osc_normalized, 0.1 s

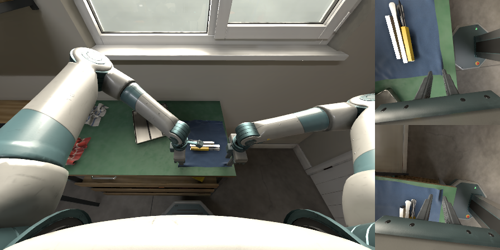R 391 -222 45, 1 0 -100, -100 1 -1, 31. L 395 32 47, 0 0 -100, -100 1 0, 31. Base. Head 0 52. Camera 131 -2 691, 61 0 -79, 0 -100 0

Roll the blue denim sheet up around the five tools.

[0.000, 0.000, 0.000, 0.000, 0.000, 0.000, 0.51, 0.000, 0.000, 0.000, 0.000, 0.000, 0.000, 0.51, 0.000, 0.000, 0.000, 0.000, 0.000]
